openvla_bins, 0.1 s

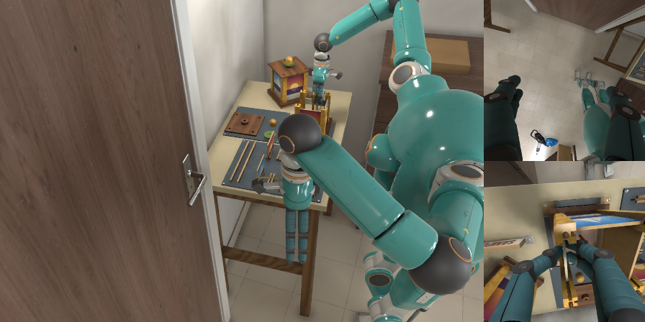R 302 -242 1753, 1 81 58, -33 55 -77, 0, tips 0 -8 145, 12 7 147, -12 8 146. L 108 131 893, 5 74 67, 7 -67 74, 126, tips 0 75 145, 12 -74 147, -12 -74 147. Base. Camera 1111, -5 -75 -66

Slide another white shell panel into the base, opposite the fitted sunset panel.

129 136 135 128 128 128 0 128 128 128 128 128 128 128 128 128 128 128 128 128 128 128 255 128 128 128 128 128 128 128 128 128 128 128 128
